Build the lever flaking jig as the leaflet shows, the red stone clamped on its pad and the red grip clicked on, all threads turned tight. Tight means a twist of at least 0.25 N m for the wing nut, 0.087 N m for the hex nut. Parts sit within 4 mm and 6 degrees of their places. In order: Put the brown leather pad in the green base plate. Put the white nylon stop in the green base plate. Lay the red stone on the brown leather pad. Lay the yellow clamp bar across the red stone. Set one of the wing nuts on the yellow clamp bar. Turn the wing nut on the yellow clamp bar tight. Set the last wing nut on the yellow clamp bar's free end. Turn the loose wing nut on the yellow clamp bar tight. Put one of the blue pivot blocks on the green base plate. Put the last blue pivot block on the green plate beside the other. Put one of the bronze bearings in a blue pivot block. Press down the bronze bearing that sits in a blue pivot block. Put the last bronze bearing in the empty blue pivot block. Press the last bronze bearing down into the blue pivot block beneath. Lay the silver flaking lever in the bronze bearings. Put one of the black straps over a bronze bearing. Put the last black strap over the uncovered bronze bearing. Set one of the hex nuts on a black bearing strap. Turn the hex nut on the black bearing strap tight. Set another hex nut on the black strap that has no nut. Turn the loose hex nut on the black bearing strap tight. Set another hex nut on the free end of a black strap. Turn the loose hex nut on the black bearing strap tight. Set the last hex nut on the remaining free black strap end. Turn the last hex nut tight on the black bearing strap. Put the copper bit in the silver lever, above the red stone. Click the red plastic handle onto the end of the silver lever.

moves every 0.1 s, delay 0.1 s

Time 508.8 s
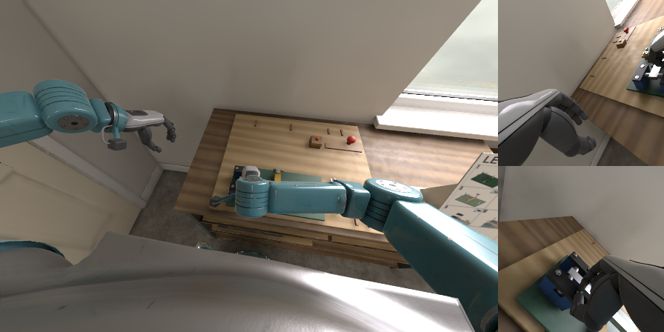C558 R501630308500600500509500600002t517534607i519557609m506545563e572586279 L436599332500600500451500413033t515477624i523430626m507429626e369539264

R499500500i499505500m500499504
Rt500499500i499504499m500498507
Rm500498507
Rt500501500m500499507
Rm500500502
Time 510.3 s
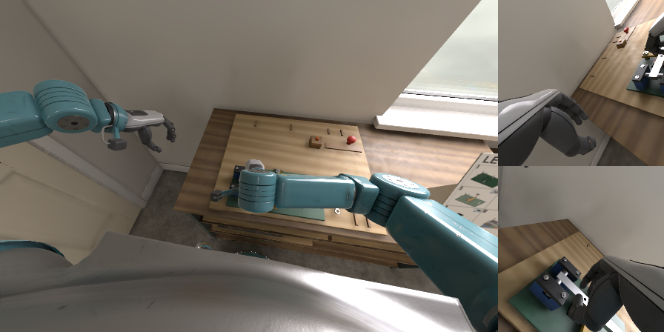C558 R503621308500600500510500600005t517532607i518562608m506544574e573584281 L436599332500600500451500413033t515477624i523430626m507429626e369539264

hold
Rt501497504i499504506m500500504
Rt501485513i500518515m499503520
Rt500470517i502532516m498524542
Rt498464512i505535509m499549544
Rt498471503i506525501m501550529
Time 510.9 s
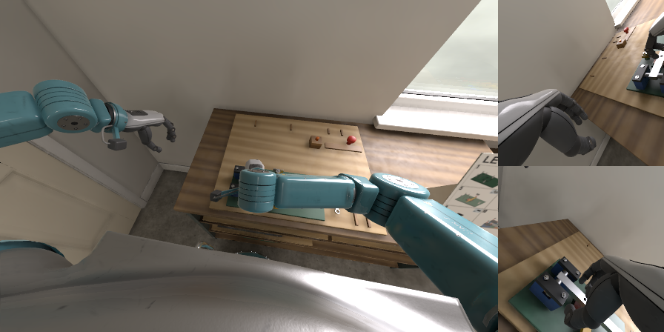C558 R503621308500600500510500600060t517504624i519594626m504565616e573584281 L436599332500600500451500413033t515477624i523430626m507429626e369539264

Rt498484499m502541509
hold
Ri501502500
Rt500499500
hold
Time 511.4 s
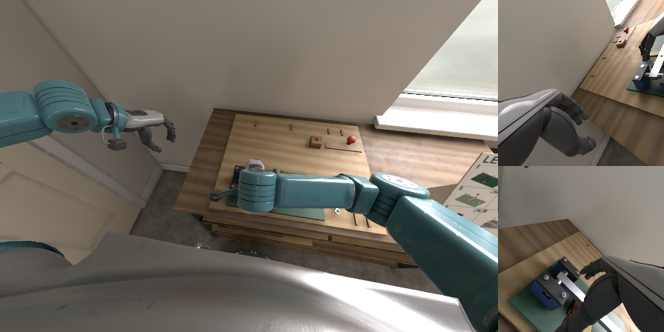C558 R503621308500600500510500600096t515488623i524606624m506606626e573584281 L436599332500600500451500413033t515477624i523430626m507429626e369539264

R502499501t500508501i500493501m500496500
R505497504500499500500t500513502i500489501m500490500
R510495509t500513501i500490500m500489500
R519496516500498500500t500510501i500494499m500489500
R528498523t500505500i501493499m500488500e530487499
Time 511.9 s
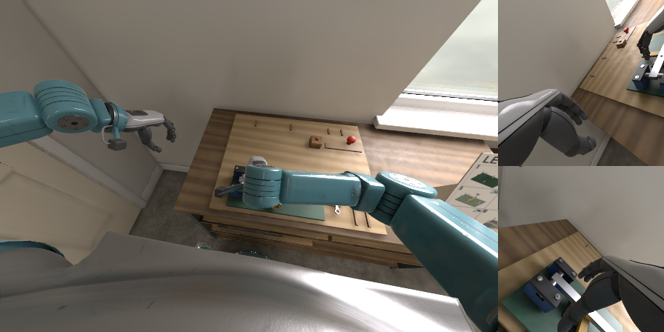C558 R508619312500600500508500600077t515501626i523592626m506594625e578582281 L436599332500600500451500413033t515477624i523430626m507429626e369539264

R535500529500497500500i500490500m500488500
R539500532500497500500t499501498i500489500m500488500
R540500533500497500500t499507499i500489500m500488500
R540500534500497500500t500510500i500489500m500488500
R539500533500497500500t500511500i500488500m500489500
